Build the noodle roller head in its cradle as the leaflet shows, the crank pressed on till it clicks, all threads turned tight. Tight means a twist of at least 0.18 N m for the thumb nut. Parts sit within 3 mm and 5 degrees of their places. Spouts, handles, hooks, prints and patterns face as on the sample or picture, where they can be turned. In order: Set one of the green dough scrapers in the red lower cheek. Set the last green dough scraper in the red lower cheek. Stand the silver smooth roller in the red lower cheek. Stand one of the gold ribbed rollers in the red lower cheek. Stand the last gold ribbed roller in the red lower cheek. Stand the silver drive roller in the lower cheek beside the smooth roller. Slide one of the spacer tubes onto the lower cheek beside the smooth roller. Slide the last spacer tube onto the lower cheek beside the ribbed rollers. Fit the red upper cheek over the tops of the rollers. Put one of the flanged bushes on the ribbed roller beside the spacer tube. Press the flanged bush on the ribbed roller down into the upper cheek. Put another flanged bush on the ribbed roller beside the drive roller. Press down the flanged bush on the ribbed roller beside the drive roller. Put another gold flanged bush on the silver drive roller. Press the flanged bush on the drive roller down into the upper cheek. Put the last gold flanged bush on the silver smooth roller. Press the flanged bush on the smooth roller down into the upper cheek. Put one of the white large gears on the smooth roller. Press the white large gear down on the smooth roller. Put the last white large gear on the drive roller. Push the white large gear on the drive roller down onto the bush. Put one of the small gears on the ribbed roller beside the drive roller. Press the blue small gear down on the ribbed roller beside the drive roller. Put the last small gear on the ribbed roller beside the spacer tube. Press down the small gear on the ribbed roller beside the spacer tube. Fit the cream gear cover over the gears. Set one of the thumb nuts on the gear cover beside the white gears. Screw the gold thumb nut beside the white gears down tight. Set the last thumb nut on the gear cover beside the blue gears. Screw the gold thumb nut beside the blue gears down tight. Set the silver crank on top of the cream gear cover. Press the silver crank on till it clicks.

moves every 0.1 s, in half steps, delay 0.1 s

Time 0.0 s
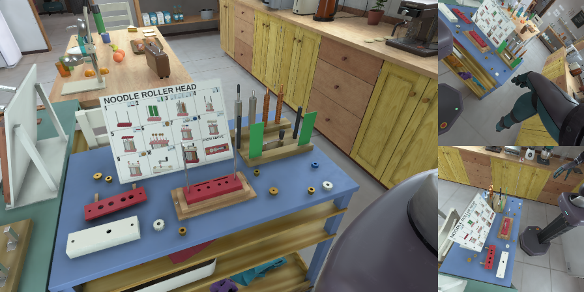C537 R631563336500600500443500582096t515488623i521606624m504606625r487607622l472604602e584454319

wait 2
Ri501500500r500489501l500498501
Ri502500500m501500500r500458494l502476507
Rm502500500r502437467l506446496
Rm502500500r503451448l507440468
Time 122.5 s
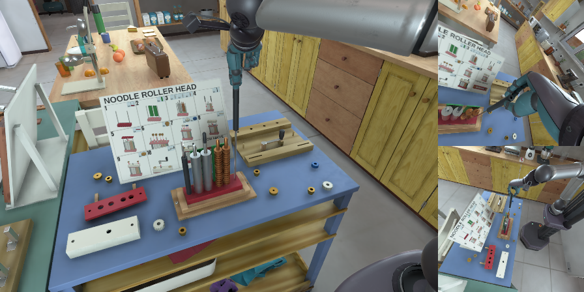C537 R507565400500599510503490599007t515535624i523557626m506557625r491540561l479539555e582519316

R502514499
R503514498
R504512499
R504512499
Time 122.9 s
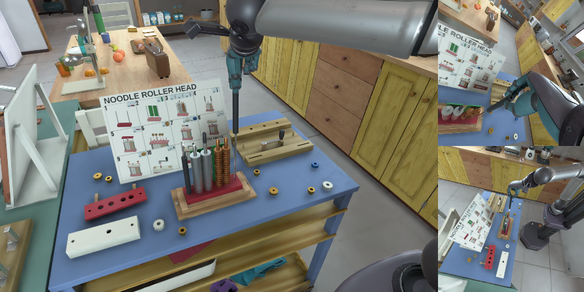C537 R507567400500599510503490599007t515535624i523557626m506557625r491540561l479539555e582519316

R503510498
R503506498
hold
hold
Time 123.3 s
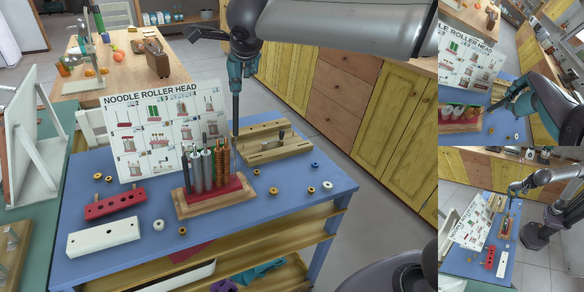C537 R507569400500599510503490599007t515535624i523557626m506557625r491540561l479539555e582519316

R503514498
R503532498501500502500
R505556497
R505574497
R505592497
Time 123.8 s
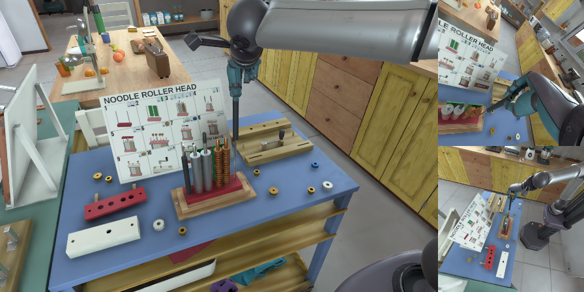C537 R507574400499599510503490599007t515535624i523557626m506557625r491540561l479539555e582519316

R503606498
R504614499
R504616499
R503606498501500502500
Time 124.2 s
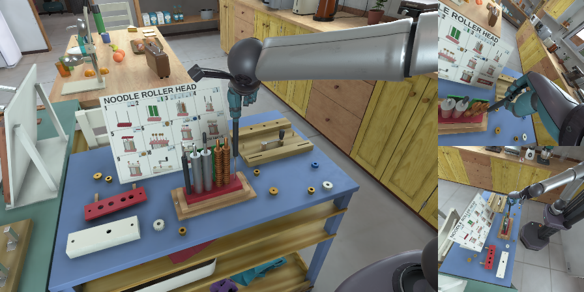C537 R507591400499599511503490599007t515535624i523557626m506557625r491540561l479539555e580519318

R503592498e479510526
R503574498
R503558498
R502544499
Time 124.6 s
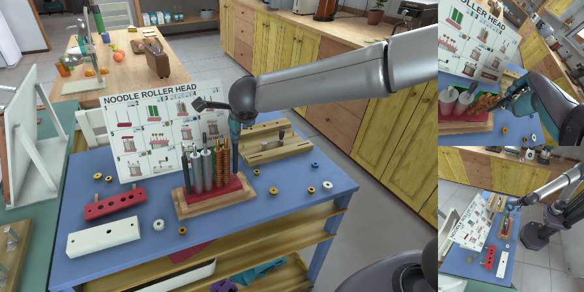C537 R508607400499599511503489599007t515535624i523556626m506556625r491540561l479539555e577521321

R502532499
R502520499
hold
R503502498
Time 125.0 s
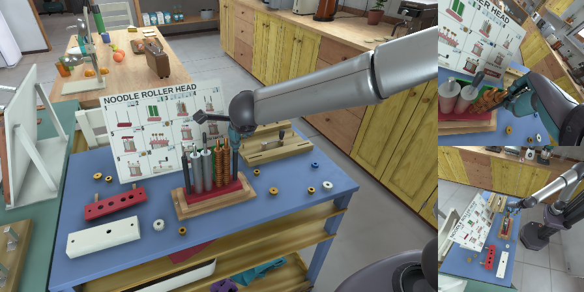C537 R508614400499599511503489599007t515535624i523556626m506556625r491540561l479539555e574522323

hold
hold
hold
R502496499t501508498i499496499m500496499
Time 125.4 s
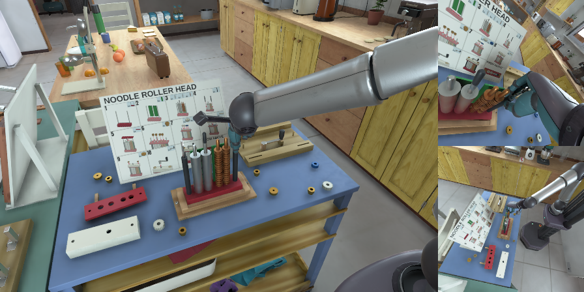C537 R508614400499599511503489599007t515535624i523556626m506556625r491540561l479539555e574522323

R502494499t499500500i500499500m500499500
R502482499t500498500i500502500m500502500
R502468499t500496500i500504500m500504500
R502444499t500495499i500508499m500508499r500500501l500500501
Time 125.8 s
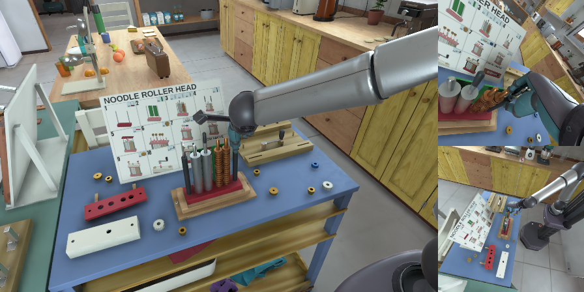C537 R507613400499599511503489599011t515532624i524558626m506558626r491540561l479539555e575522323

R503424498t500495500i500507500r500500503l500500503
R503410498t500499500i500504500m500504500r499501504
R504404499l500500503
R503414501r500500502
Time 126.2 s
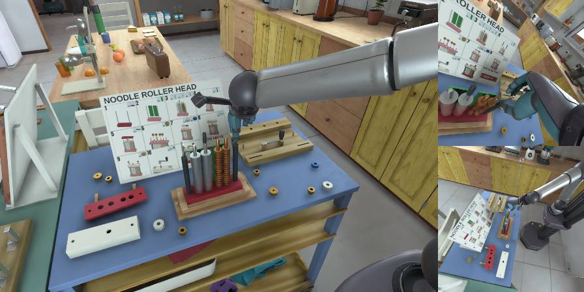C537 R508601400499599511503489599022t515528624i524565626m507565625r490540564l479538557e578520320

R502426499r500500502
R502446499l500501501
R503460498
R504476499
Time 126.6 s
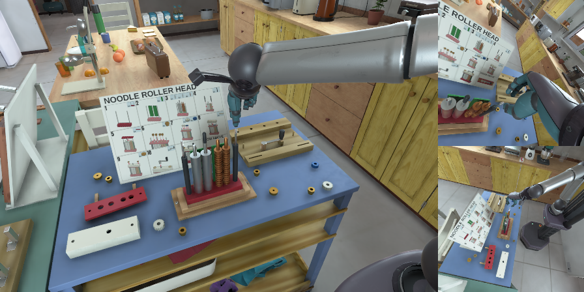C537 R507589400499599511503489599022t515529624i524565626m507565625r490540566l479539559e581519318

R503488498
hold
hold
hold
hold
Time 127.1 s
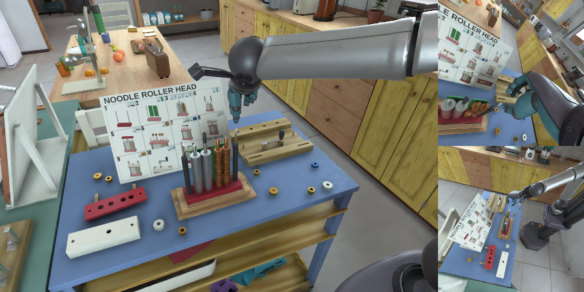C537 R507587400499599511503489599021t515529624i524565626m507565625r490540566l479539560e581519317

Rt500496501i500506501m500502500r500500501
Rt500483502i500519502m500512502r500498512l501498505
Rt500470501i499528501m499522503r499508537l501500525
Rt500466498i498532497m498533500r495539552l497524545
Rt500475497m498524499r498564539l491558538
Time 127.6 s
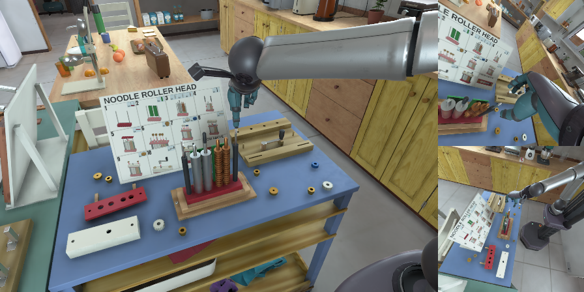C537 R507587400499599511503489599065t515506626i523590628m506583628r489542595l480537578e582519317

Ri498511497m498518497r499549517l492561515
Rm499508498r501524501l496536497
Rr500512498l501512495
Rr500508498l501506497
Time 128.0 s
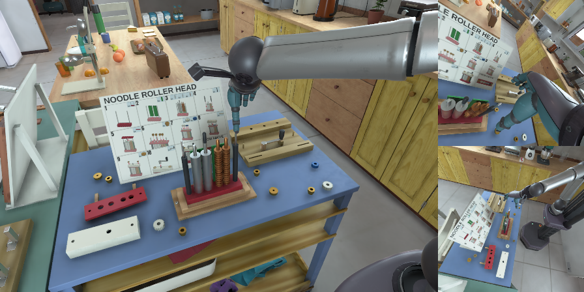C537 R507587400499599511503489599096t515488623i521606624m504606625r488600623l471600605e582519317

B499506500
B498516500
B496528500
B494539500
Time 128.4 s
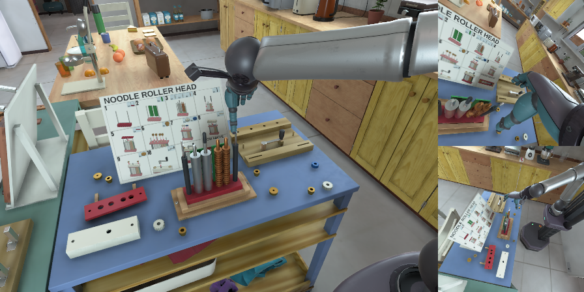C537 R504587398498599511503489599096t515488623i521606624m504606625r488607622l472603603e579519316

B493549500
B492556500
B492561500
B491564500
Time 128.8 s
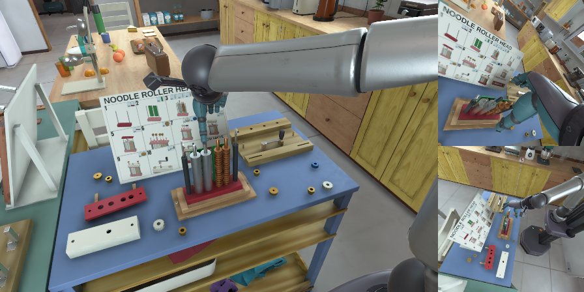C537 R485587388499599511503489599096t515488623i521606624m504606625r488607622l472604603e562519307

B491566500
B491566500
B491563500
B492557500
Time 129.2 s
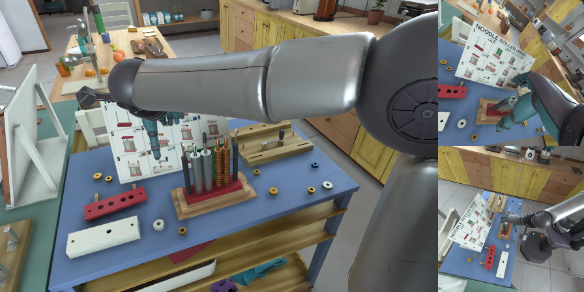C537 R459587375499599511503489599096t515488623i521606624m504606625r488607622l472604603e536519294

B493550500
R506498501500500500500 B494542500
B495532500
R504498499 B497521500
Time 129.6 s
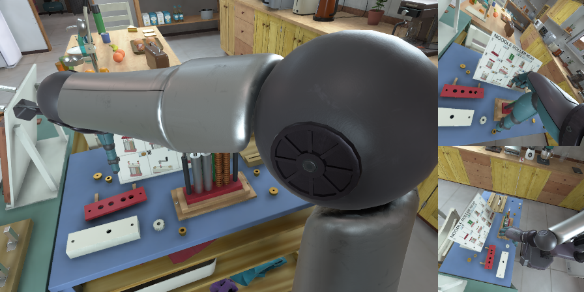C537 R441587365499599511503489599096t515488623i521606624m504606625r488607622l472604603e516519283

B499510500
hold
hold
hold
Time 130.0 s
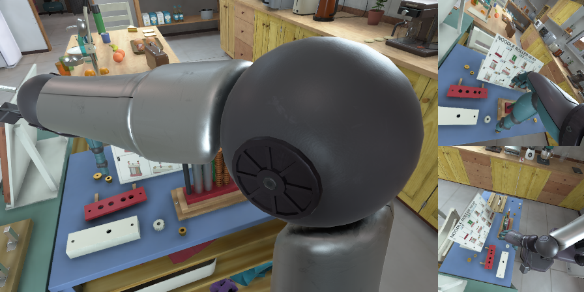C537 R438587364499599511503489599096t515488623i521606624m504606625r488607622l472604603e511519280

hold
hold
hold
hold
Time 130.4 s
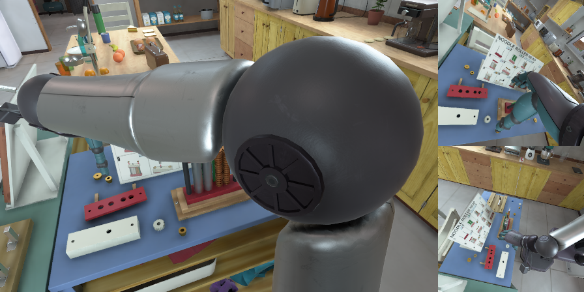C537 R437587363499599511503489599096t515488623i521606624m504606625r488607622l472604603e511519281

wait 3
R502500499t500503501i500499501m500499500r500499500l500499501
R496510505500496500500t500515501i500490501m500488500r500488500l500490505
R486524512497490499500t500514501i500486501m500488500l500491504
R475552524496484501500t500505500i500494500m500489500r500489500l500493503
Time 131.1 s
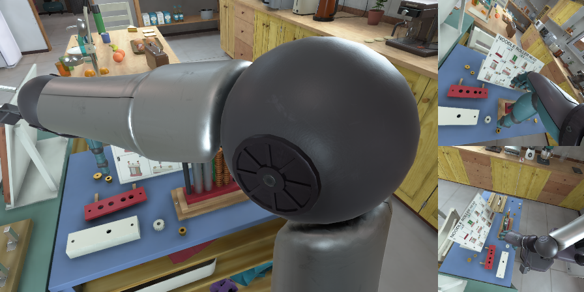C537 R437588364499599511502489599087t515497625i521598625m504599625r488599622l472598606e511519281

R463576531496478501500t500503500i500496500
R456600538494474499500t500505500i500497500m500499500
R452610543494472499500t500511501i500494501m500499500
R450616544494472499500t501500500i500499500
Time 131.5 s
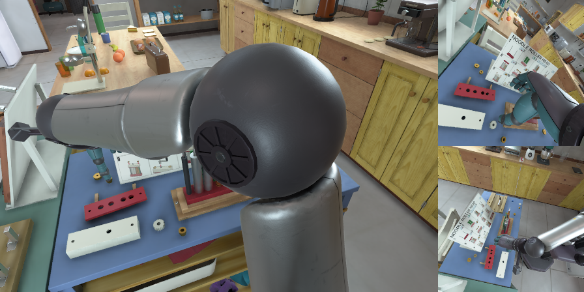C537 R430601369499600507489492599073t515504624i521591625m504592625r488592622l472594607e506522287

R449618543494472499500t500497500
R449620543494472499500
R451618542494472499500
R452616541494472499500
